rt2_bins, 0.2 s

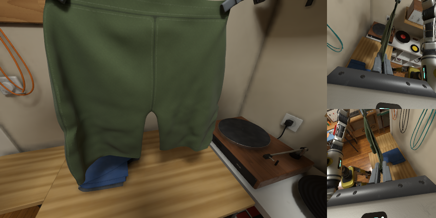R 468 -267 1419, 11 81 -58, 99 -14 0, 8. L 462 88 1419, 11 -78 -62, -99 -14 0, 4. Base. Head -14 29. Camera 128 -23 1341, 85 -22 -48, -25 -97 0

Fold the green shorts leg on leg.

0 130 128 132 128 128 128 244 130 128 132 128 128 128 243 128 128 128 128 128
